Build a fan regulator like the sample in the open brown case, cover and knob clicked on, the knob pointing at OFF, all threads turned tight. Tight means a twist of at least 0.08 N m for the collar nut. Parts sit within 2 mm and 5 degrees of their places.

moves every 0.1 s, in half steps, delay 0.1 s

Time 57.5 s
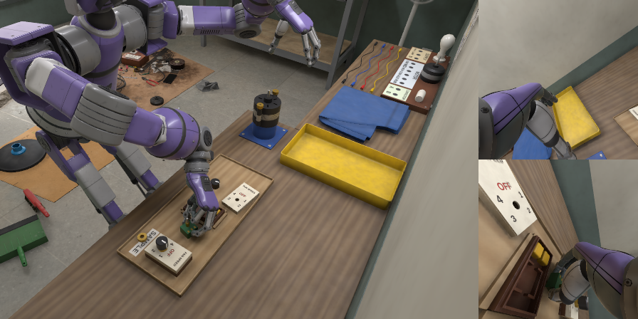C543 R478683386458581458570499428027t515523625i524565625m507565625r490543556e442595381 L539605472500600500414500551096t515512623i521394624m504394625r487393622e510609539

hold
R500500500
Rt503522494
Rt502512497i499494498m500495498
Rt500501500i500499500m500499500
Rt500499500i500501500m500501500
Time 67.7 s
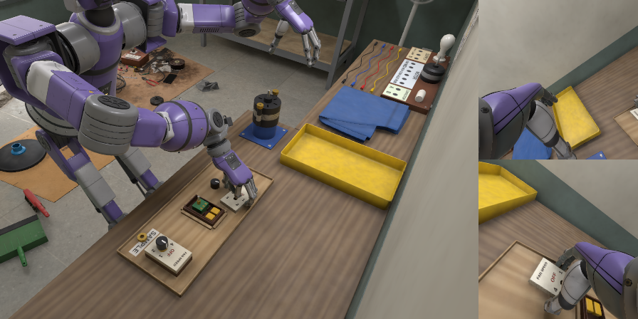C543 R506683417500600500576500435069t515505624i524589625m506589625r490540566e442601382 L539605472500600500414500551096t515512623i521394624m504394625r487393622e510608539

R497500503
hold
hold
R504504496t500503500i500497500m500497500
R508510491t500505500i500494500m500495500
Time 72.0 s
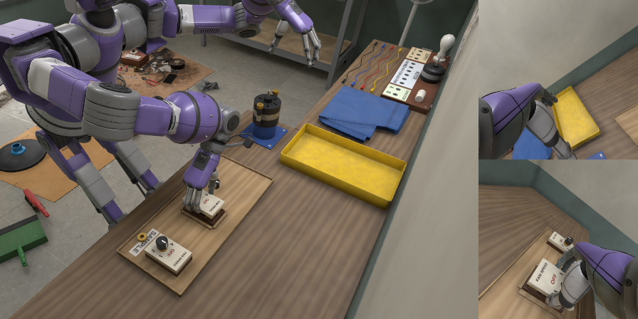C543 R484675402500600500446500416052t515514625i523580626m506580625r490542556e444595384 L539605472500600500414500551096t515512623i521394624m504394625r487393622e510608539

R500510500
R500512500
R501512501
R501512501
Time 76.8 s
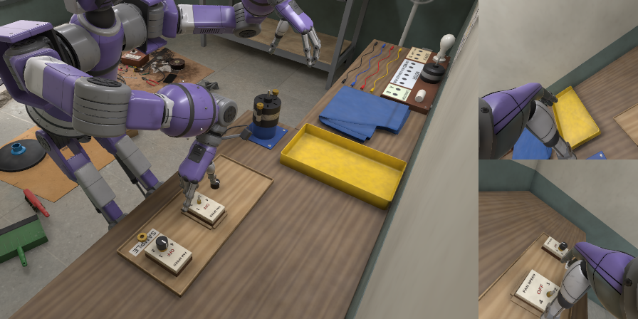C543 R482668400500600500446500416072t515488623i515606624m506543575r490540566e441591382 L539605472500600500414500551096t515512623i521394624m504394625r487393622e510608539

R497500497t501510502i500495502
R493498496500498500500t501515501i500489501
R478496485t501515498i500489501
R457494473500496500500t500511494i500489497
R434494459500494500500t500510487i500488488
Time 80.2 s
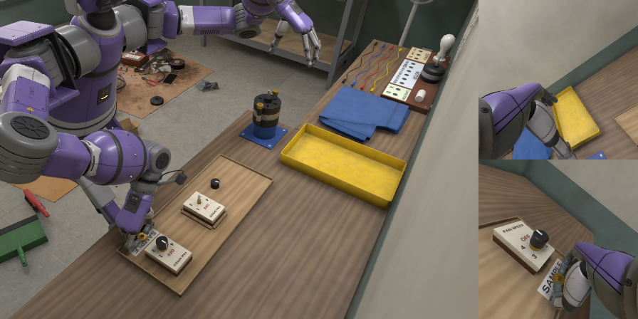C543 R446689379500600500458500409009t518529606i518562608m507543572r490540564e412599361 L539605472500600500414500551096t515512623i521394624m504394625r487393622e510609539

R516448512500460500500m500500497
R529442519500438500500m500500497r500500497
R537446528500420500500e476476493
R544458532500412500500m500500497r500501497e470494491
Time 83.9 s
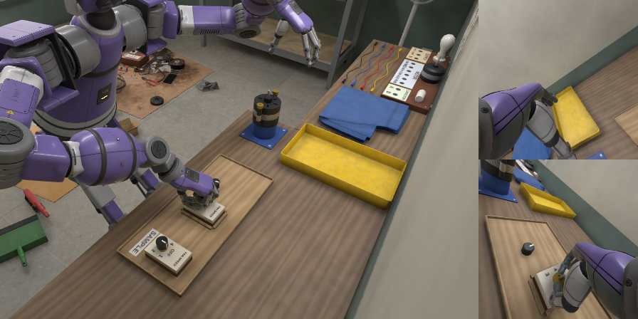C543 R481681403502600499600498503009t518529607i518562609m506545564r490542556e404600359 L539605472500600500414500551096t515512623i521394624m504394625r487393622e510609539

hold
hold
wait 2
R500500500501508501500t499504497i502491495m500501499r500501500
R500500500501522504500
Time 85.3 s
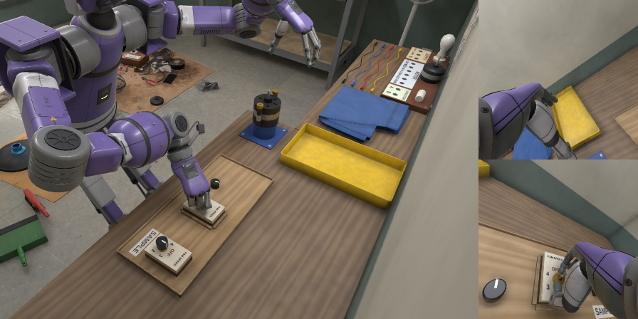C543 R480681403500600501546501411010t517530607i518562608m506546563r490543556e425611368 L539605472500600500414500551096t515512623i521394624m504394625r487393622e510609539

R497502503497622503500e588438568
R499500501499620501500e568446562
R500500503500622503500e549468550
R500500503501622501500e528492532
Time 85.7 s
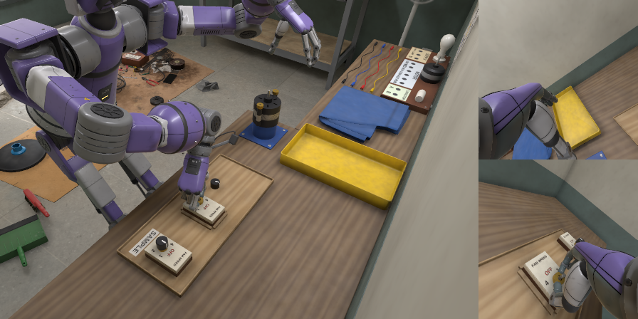C543 R480681404500600500464500407010t517530607i518562608m506546563r490543556e441602380 L539605472500600500414500551096t515512623i521394624m504394625r487393622e510609539

R500500503500622500500
R501500501500620500500
R501502501501618501500
R503500500500618500500
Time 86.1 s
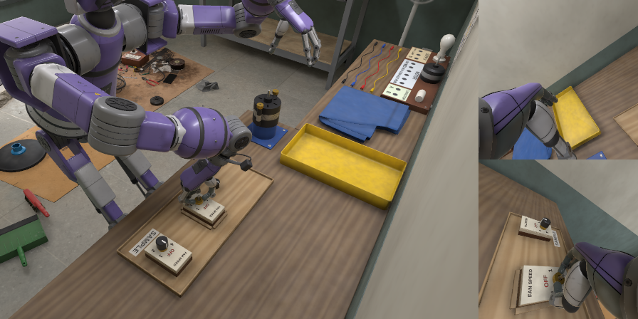C543 R480681404500600500403500477010t517530607i518562608m506546563r490543556e444606384 L539605472500600500414500551096t515512623i521394624m504394625r487393622e510608539

R503500500500622500500
R501500499500620500500e457510456
R501500499500618500500
R501500499500618500500
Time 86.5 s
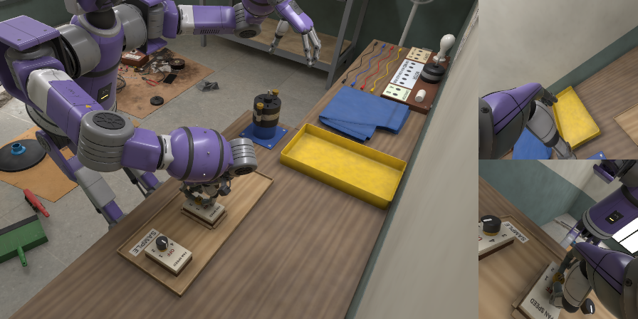C543 R481681405500600500413500550009t517530607i518562608m506546563r490543556e439609378 L539605472500600500414500551096t515512623i521394624m504394625r487393622e510608539

R501500499501620499500
R501500499500620497500
R500500497500620497500
R501500496499618499500
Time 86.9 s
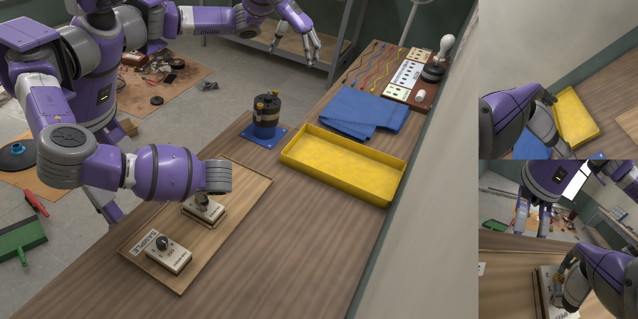C543 R481681404499600499489500599010t517530607i518562608m506546563r490543556e418608364 L539605472500600500414500552096t515512623i521394624m504394625r487393622e510609539

R500500497501610499500
R500500497500596497500
R500500500500566497500
R499500501500538497500
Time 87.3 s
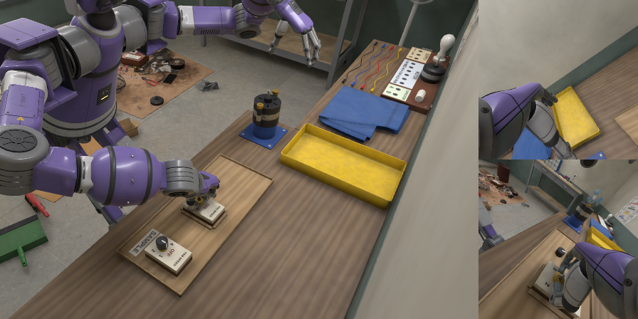C543 R481681404499600500554501584010t517530607i518562608m506546563r490543556e407604360 L539605472500600500414500551096t515512623i521394624m504394625r487393622e510609539

R499500501501518499500
hold
hold
R500500500499490499500t500503498i501493497
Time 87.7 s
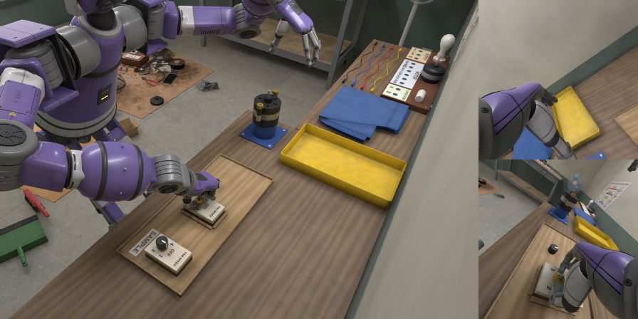C543 R481681404500600501568500573009t517530607i518562608m506546563r490543556e405602359 L539605472500600500414500551096t515512623i521394624m504394625r487393622e510609539

R500500500499478499500t500501499i500498499
R500500500499452501500t500499500i500501500
R501500501499426501500t500498500
R501500504500402500500t499497500i500502500
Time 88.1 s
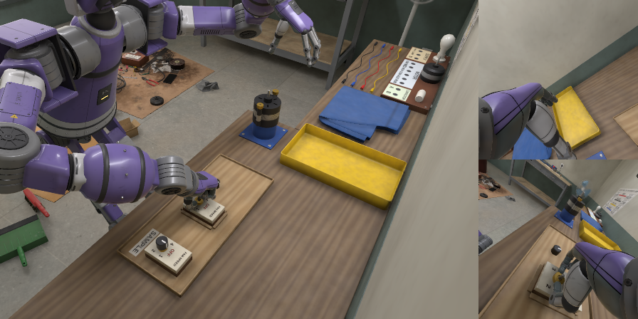C543 R481681404500600499555501583010t518529607i518563609m506546563r490543556e406604360 L539605472500600500414500551096t515512623i521394624m504394625r487393622e510609538

R500500503500388500500t499497500i500502499
R500500503500382500500t499496500i500503499
R500500503500380500500t500499500i500503500m500499503r500499503
R500502503499380501500i499502500m500498507r500498506e596500562
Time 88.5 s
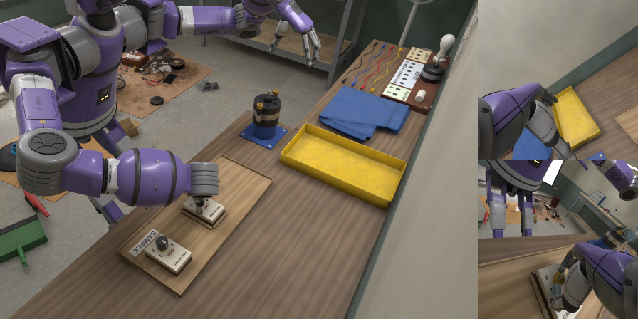C543 R481681404501600500485500599016t517525607i518566608m506546563r490543556e421610366 L539605472500600500414500551096t515512623i521394624m504394625r487393622e510609538

R499500501497378500500m500498507r500497507
R499498501497378500500m500499507r500499505
R497500500497378500500m500500505r500500504
R497500500496382501500
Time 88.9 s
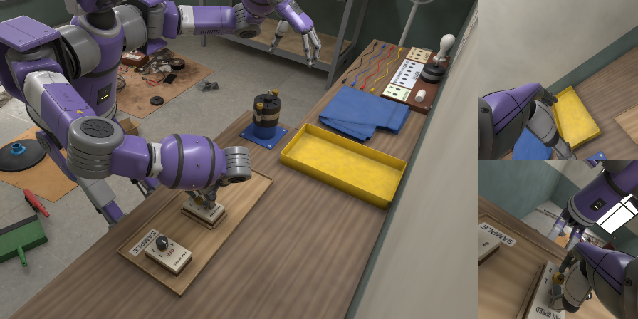C543 R481681405501600501416500554015t517525607i517568608m506543570r490540563e437610377 L539605472500600500414500551096t515512623i521394624m504394625r487393622e510608539

R497500497497380500500r500500502
R500500497496382499500m500500501e523458525
R499500496497382497500e520446519
R499500496499382499500
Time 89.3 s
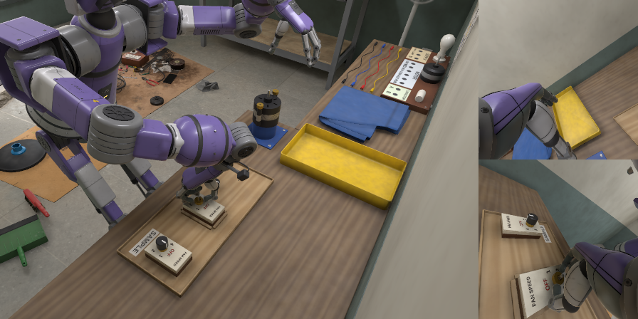C543 R480681405500600501404500473015t517525607i517568608m506543574r490541566e444606384 L539605472500600500414500551096t515512623i521394624m504394625r487393622e510608539

R497500497499382501500
R499498496497382500500
R500500497499380499500
R500500497500380500500
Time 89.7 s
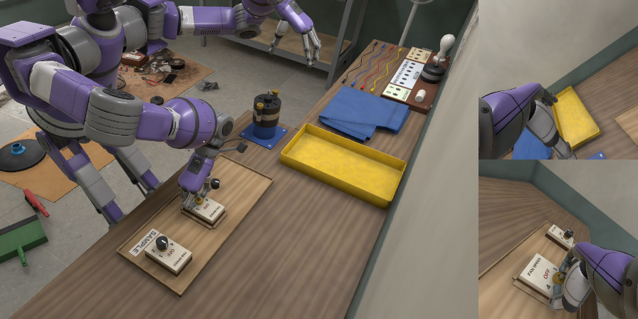C543 R480681404500600499465500406015t517525607i517568608m506543574r490541566e443595382 L539605472500600500414500551096t515512623i521394624m504394625r487393622e510609538

R500500497500382500500
R503500497500382500500
R501500499501384501500e422496436
R501500499501382501500e394528420 Le499500501
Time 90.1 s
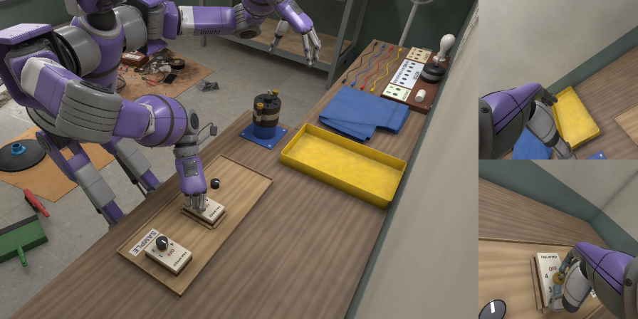C543 R480681403500600500537500407015t517525607i517568608m506543574r490541566e436590377 L539605472500600500414500551096t515512623i521394624m504394625r487393622e510609538

R501500499501384499500e371554418
R504498496501392496500e376552436
R503500494501408499500e403534459
R504500496501434499500e437522479
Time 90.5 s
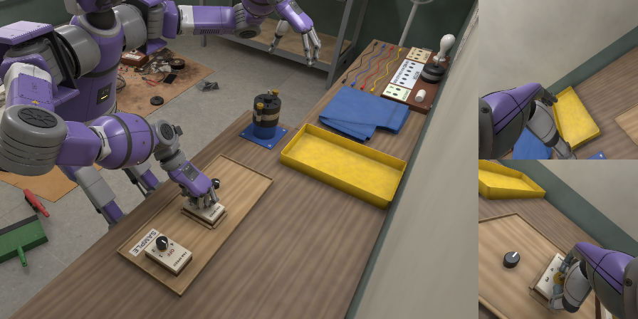C543 R480681404499600500593501463015t517525607i517568608m506543574r490541566e414597362 L539605472500600500414500552096t515512623i521394624m504394625r487393622e510609539

R504500496501460499500
R503500497501484499500
hold
hold
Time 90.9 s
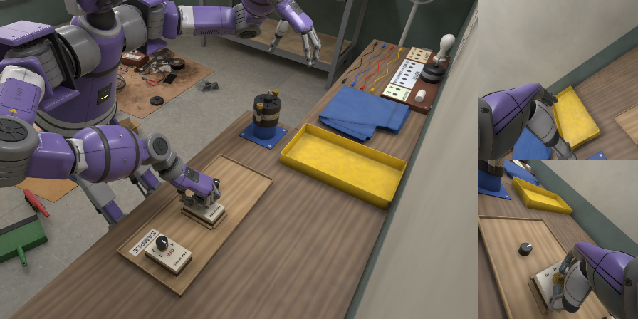C543 R481681403500600499600500496015t517525607i517568608m506543574r490541566e405599359 L539605472500600500414500551096t515512623i521394624m504394625r487393622e510609538

Rt501503500i501497500
R500500500501502501500t501505500i501495500
R500500500500510500500i501495500
R500500500500522500500t500503500i500495500
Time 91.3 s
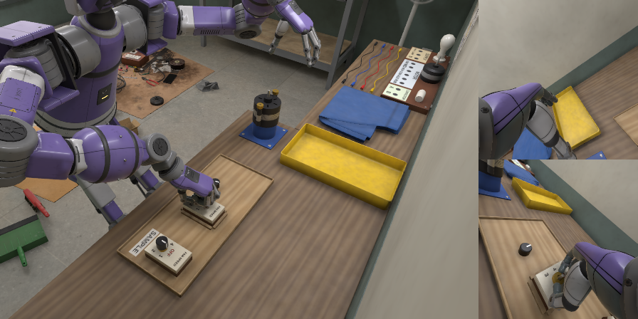C543 R481681403500600500600500493010t518529607i518564608m506543574r490541566e405600359 L539605472500600500414500551096t515512623i521394624m504394625r487393622e510609538

R497502500500548500500t500498499i500499499
R497502500500574500500t500501498i500497498m500500499r500500499
R497502500500600500500t501504497i501496497m500500497r500500497
R499500501500612500500t501506498i501495498e588532538
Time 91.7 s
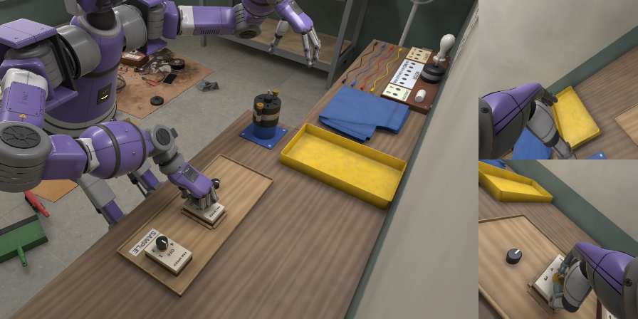C543 R480681403500600501586501449009t517529606i518563607m506543573r490541565e413605362 L539605472500600500414500551096t515512623i521394624m504394625r487393622e510609538

R499500501500618500500t501506498i501494498m500500497r500500497
R497500503499620501500i501493498m500500497r500500497e594532558
R497502503499620501500m500500497e592504560
R499502504499622501500t500505498m500500497r500500497e590470565
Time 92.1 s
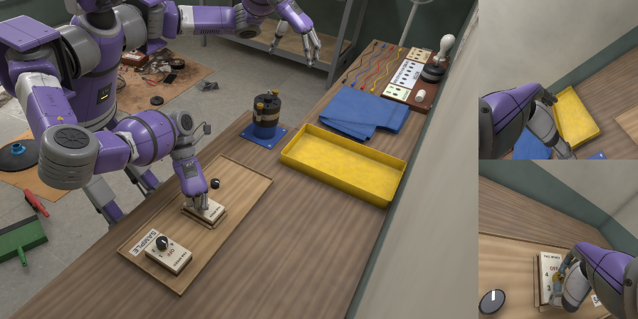C543 R480681403500600501530501405008t518530606i518563608m506543569r490541561e426610369 L539605472500600500414500551096t515512623i521394624m504394625r487393622e510609538

R499502504497620503500e579450562
R499502504500622503500m500500497r500501497e565452560
R500500503500620503500e543476544
R501500501501620501500m500500497r500501498e526488531
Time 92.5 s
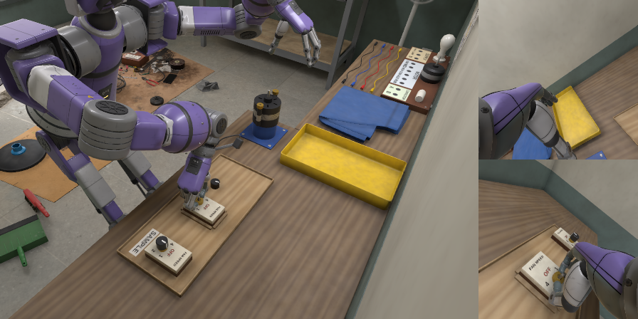C543 R480681404500600500440500420008t518530606i518563608m506543566r490541558e444602383 L539605472500600500414500551096t515512623i521394624m504394625r487393622e510609538

R500502503501620501500
R501500501500616500500
R501502501500616500500m500501499r500501499
R503502500500616500500
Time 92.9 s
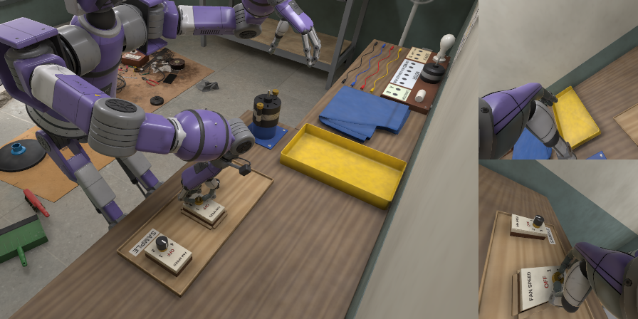C543 R480681405500600500400500490008t518530606i518563608m507544564r490542557e444606384 L539605472500600500414500551096t515512623i521394624m504394625r487393622e510609538

R503502500500620500500e468516467
R503502500500618500500
R501502499500616500500
R501502499501616499500
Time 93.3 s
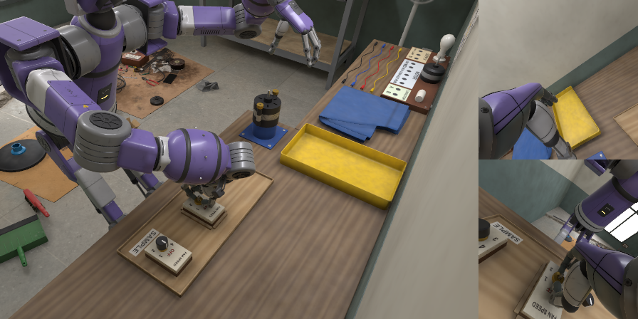C543 R481681405500600499420500560009t518530606i518563608m506544563r490543556e439608378 L539605472500600500414500551096t515512623i521394624m504394625r487393622e510609538

R501502496501618499500
R500500497501614499500
R499500501500460500500
hold
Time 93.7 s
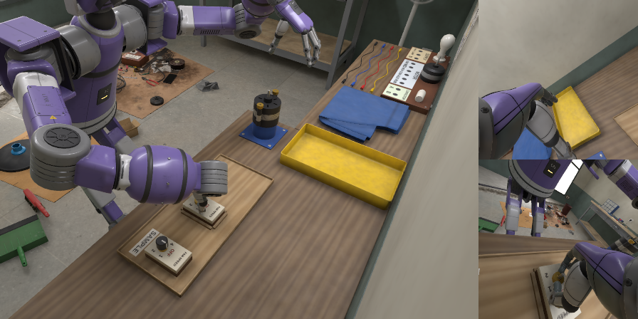C543 R480681404500600499465501594009t518530606i518563608m506544563r490543556e426609369 L538605472500600500414500552096t515512623i521394624m504394625r487393622e510609538

hold
hold
hold
hold
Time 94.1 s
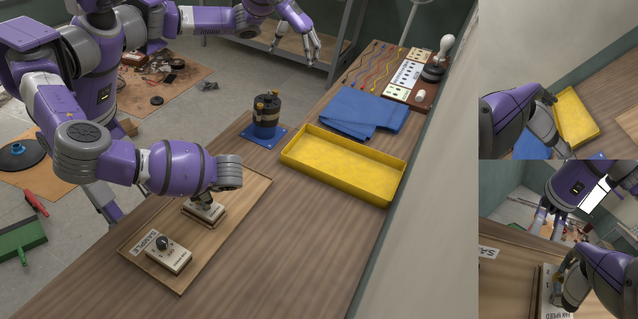C543 R481681404500600500446500584009t518530606i518563608m506544563r490543556e431610372 L539605472500600500414500551096t515512623i521394624m504394625r487393622e510609538

R501500501499506499500
R500500500500518497500t499504498i501492496m500501499
R501500499500544497500e467492477
R503500497501568499500
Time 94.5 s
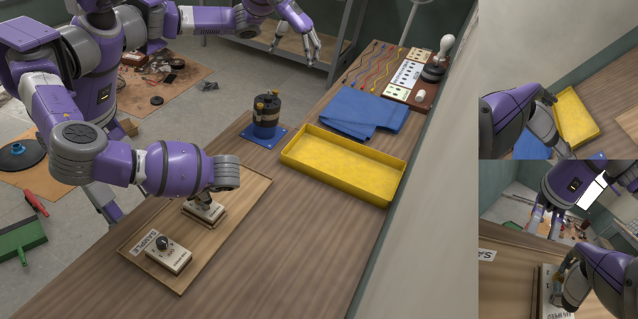C543 R481681405501600499453501588009t518530606i518563608m506545563r490543556e430609371 L539605472500600500414500551096t515512623i521394624m504394625r487393622e510609538

R503500494501590499500
R503500494501602499500
R500500494501606499500
R500500494501604499500
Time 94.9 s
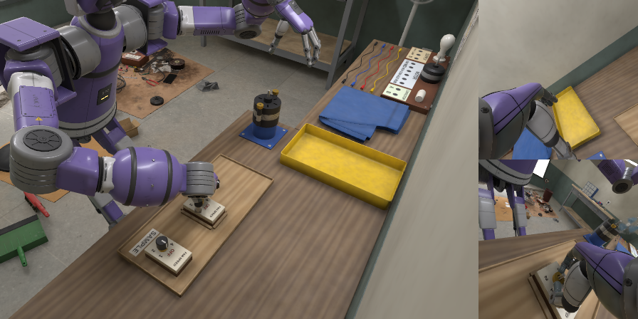C543 R482681404501600499525501597009t518530606i518563608m506545562r490543556e413606362 L539605472500600500414500551096t515512623i521394624m504394625r487393622e510609538

R500500497503576500500e454468484
R500500497503546500500
R499500499501528499500
R500500497499524499500
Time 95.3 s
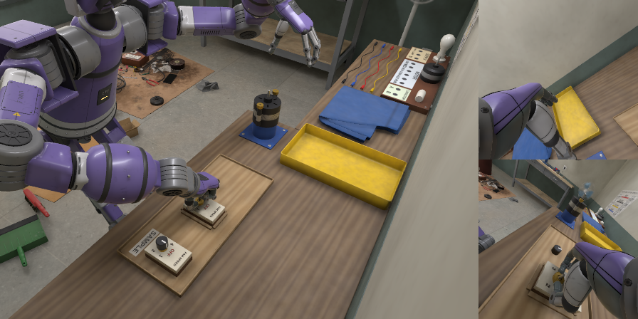C543 R481681403501600500562500579009t517530606i518563608m506545562r490543556e406601360 L539605472500600500414500551096t515512623i521394624m504394625r487393622e510609538

R500500497500524500500
R499500499500526500500
R499500499500524500500
R500500500500524500500
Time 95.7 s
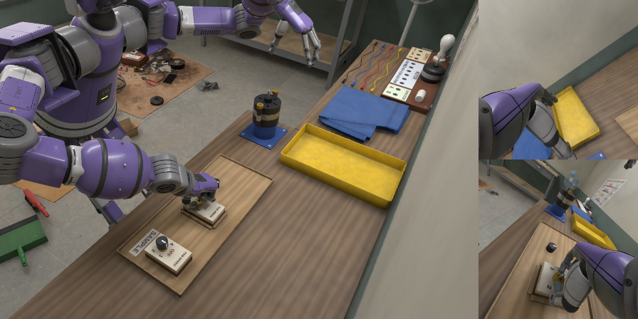C543 R481681403501600500574500567009t517530606i518563608m506545562r490543556e405597360 L539605472500600500414500551096t515512623i521394624m504394625r487393622e510609538

R500500500500518500500
hold
hold
R500500500500498500500t500504499
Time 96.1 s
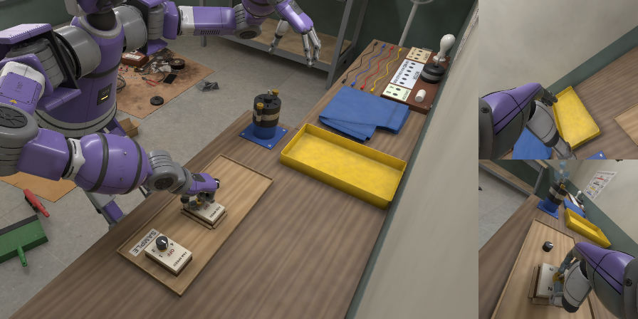C543 R481681403501600500580500561009t517530606i518563608m506545562r490543556e406594360 L539605472500600500414500551096t515512623i521394624m504394625r487393622e510609538

R500500500501492501500t500502499i501496498
R500500500501480501500t500500499i500501500
R503502500499454501500t500499500e500552497
R501502501499426501500t500498500i500502500
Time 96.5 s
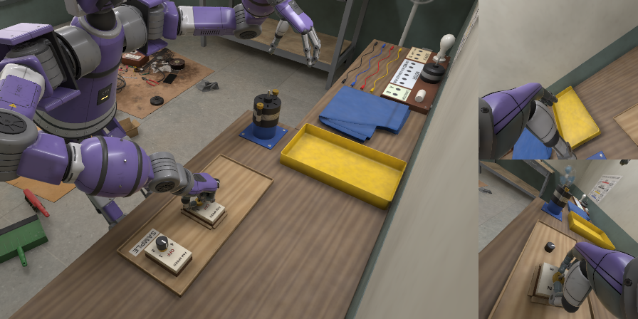C543 R481681403500600499569501572010t518530606i518564609m506545562r490543556e406599359 L539605472500600500414500552096t515512623i521394624m504394625r487393622e510609538

R501500504500402500500t500497501i500502500
R500500508500386500500t499496501i499503500
R499498507500376500500t499497500
R497500506500378500500t500499499i500502499m500499505r500498504
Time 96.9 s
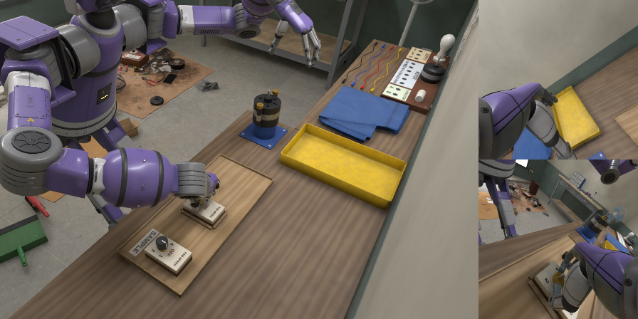C543 R481681404500600499512501599015t517526607i517567609m506545562r490543556e413607362 L539605472500600500414500551096t515512623i521394624m504394625r487393622e510609539

R499500504500376500500m500498507r500497506
R499502504499376501500t500501500m500499508r500498507
R499500501497376500500m500500506r500500505e585486562
R497500500496378499500
